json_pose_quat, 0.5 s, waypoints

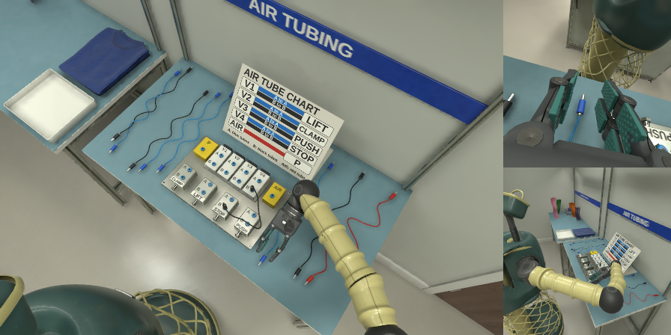R 487 -337 76, -84 22 -50, 26 97 0, 38. Base. Camera 255 -377 1191, 40 17 -90, 38 -93 0
{"arm": {"position": [0.487, -0.337, 0.076], "rotation": [0.495, -0.112, -0.859, -0.064], "gripper": 0.038}, "base": [0.000, 0.000, 0.000]}

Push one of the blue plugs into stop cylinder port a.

{"arm": {"position": [0.483, -0.334, 0.061], "rotation": [0.496, -0.112, -0.859, -0.064], "gripper": 0.028}}
